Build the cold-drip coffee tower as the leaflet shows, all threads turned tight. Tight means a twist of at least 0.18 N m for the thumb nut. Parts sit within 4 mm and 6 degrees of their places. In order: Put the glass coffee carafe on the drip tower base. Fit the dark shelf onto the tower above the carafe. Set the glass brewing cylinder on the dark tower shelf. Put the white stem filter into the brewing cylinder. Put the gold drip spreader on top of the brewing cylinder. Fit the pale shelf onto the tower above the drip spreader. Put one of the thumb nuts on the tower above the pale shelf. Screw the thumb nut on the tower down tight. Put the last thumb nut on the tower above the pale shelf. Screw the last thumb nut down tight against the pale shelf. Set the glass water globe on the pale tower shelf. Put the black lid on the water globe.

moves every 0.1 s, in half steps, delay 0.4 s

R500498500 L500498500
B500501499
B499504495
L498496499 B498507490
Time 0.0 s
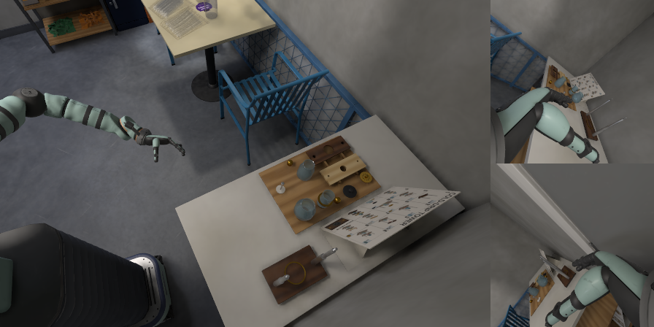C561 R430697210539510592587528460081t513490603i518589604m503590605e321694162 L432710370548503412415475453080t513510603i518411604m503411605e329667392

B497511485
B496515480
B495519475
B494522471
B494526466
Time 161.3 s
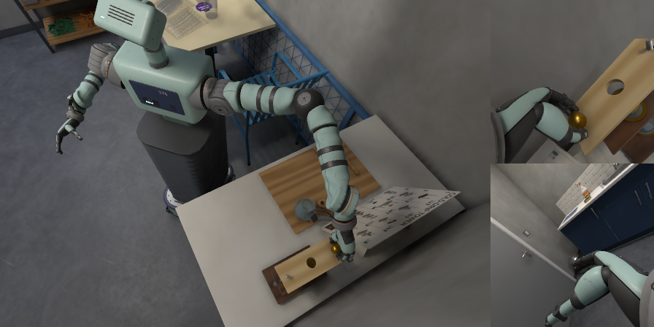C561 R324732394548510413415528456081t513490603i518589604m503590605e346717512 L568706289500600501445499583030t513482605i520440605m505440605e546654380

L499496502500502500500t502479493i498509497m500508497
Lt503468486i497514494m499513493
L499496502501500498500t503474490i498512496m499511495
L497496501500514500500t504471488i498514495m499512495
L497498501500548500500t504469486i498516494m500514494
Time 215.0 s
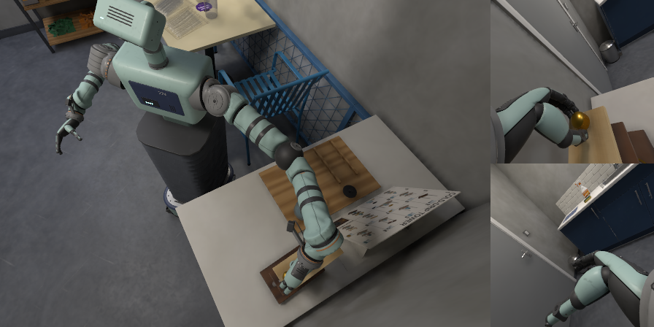C561 R325732394548510413415528456081t513490603i518589604m503590605e345717512 L531705269501600501533499595030t513485604i519442605m505443605e538681360

L500496504500392500500t500497500i500504500m500503500
L498494504500392500500t500495500i500505500m500504500
L498494504501400498500t500495500m500505500
L497494503501436498500t501491498i499503499m500502499
L497496501501482498500t503481494i499507497m500505497
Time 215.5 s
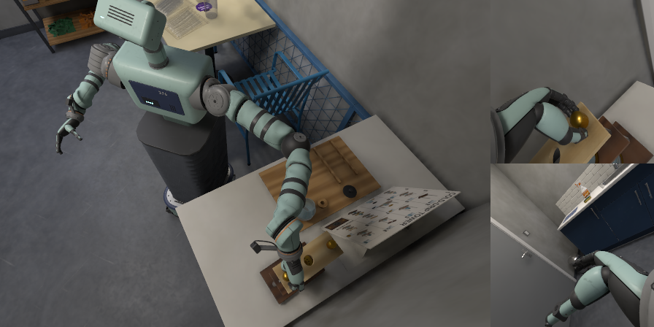C561 R324732394548510413414528456081t513490603i518589604m503590605e345717512 L531705270500600501436499577028t513482605i520441606m505440605e535677356

L502498501500538500500t503480493i499508497m500506497
L504498502501584503500t503486496i499506498m500503499
L504498500501604503500t504482495i499508498m500504499
L503496497499608502500t504482494i499510497
L502496496500610500500t503480494i499512497m500505499
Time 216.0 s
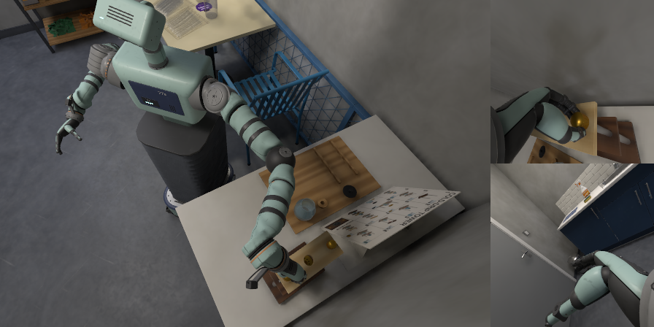C561 R324732394548510413415528456081t513490603i518589604m503590605e345717512 L530705270501600500406500534019t511477604i520445605m505446603e529678350

L498496495500610500500t502482495m500504499e518518525
L498496495499608502500t502484495i498511497m500503499
L497496497499608502500t502487496i498508498m500502499
L495496496499606502500t502490497i498506498m500500501
L494496498499600502500t501494499i499504499m500499500
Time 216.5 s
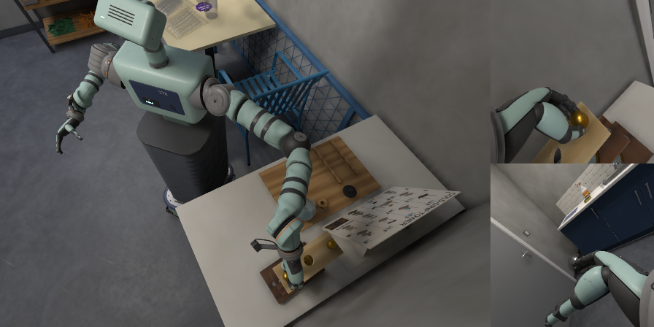C561 R325732394548510413415527456081t513490603i518589604m503590605e345717512 L531705270501600501476499597017t512476604i521445605m505448603e540678362

L494496500499566502500t500497500i500502500m500500499
L494498500500520500500t499500500i501500500m500500499
L499496502501460498500t499500500i501499500m500499500
L503496503501414498500t500500499i500497500m500498501
L501496507500396500500t500501500i500497500m500497501
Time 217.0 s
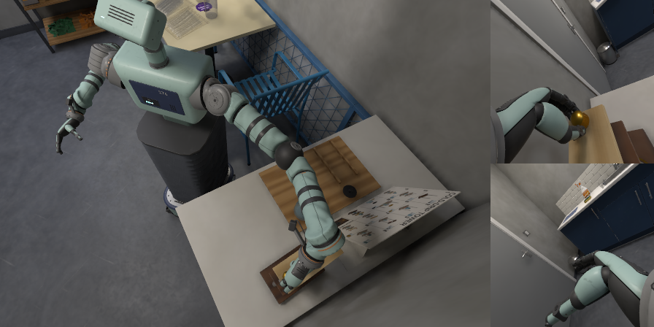C561 R325732394548510413414528456081t513490603i518589604m503590605e345717512 L530705269500600500566500575019t512478604i520445605m505447604e529680351

L500496506499394502500t501502499i500497500m500497500
L498496504499394502500
L497496503499394502500t501501500i500498500m500497501
L498496504498394499500i499499500m500497501
L500496504498392499500t501498501i499504500m500500502
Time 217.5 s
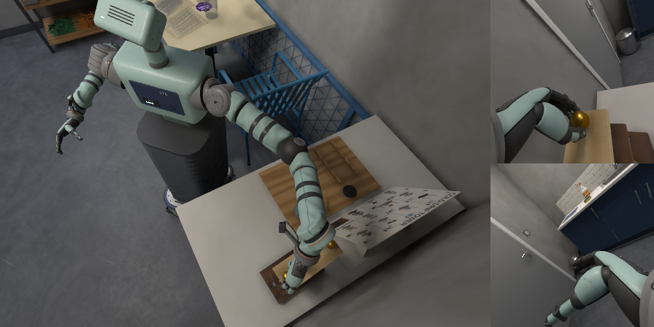C561 R325732394548510413414527456081t513490603i518589604m503590605e345717512 L531705269501600501512499599023t511480604i521442605m505446604e540679362

L498496504500392500500t501495501i499505500m500503501
L497496503500400500500t501495499i499503499m500502499
L497494503501436498500t502484496i499506498m500506497
L497496503501482498500t504474490i499510496m500509495
L500498500502538501500t505477492i499509497m500508497
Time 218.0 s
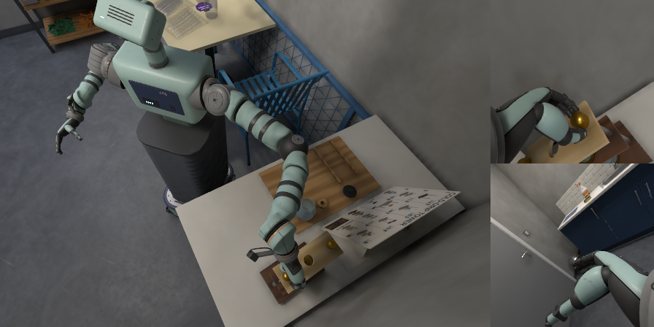C561 R324732394548510413414528456081t513490603i518589604m503590605e345717512 L531705270500600500422500562026t512481604i520442606m505443605e532677353

L504498500501584503500
L503496497501604503500t506481494m499504499
L502496496501608503500t505483494
L498496495499610502500t504485495i499508497m500502499
L496496494499610502500t503487496i499507498m501500500
